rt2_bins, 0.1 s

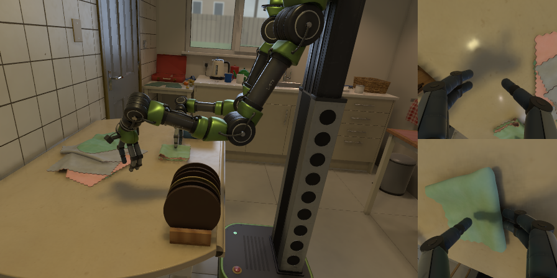R 518 -128 807, -1 37 -93, 1 -93 -37, 53, tips 0 -36 145, 12 35 146, -12 35 146. L 618 299 903, 0 0 -100, 77 -64 0, 50, tips 0 34 145, 12 -33 147, -12 -33 147. Base. Camera 305 1119 1342, 3 -93 -36, -100 -6 6

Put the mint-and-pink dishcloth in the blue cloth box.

0 128 127 128 127 127 128 149 128 128 128 128 128 128 128 128 128 128 128 128 128 128 128 154 128 128 128 128 128 128 128 128 128 128 128 128
